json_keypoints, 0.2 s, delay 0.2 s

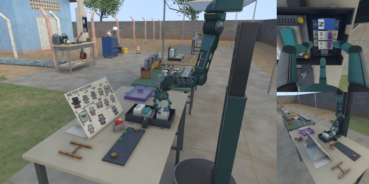R 351 227 88, 0 -11 -99, -87 48 -6, 63, tips 0 -40 152, 35 20 152, -34 20 152. Base. Camera 78 1389 646, 33 -88 -34, -94 -35 0
{"arm": {"points": [350.0, 240.6, 207.5, 386.9, 207.0, 90.8, 314.1, 247.0, 85.9], "thumb": [0.0, -40.2, 152.3], "index": [35.0, 20.2, 152.2], "middle": [-33.8, 19.5, 152.0]}, "base": [0.0, 0.0, 0.000]}

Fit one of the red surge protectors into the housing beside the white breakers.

{"arm": {"points": [433.6, 159.9, 228.0, 468.7, 150.0, 106.3, 394.4, 186.9, 110.2], "thumb": [0.0, -39.8, 151.9], "index": [34.7, 19.8, 152.2], "middle": [-34.2, 19.9, 152.1]}}
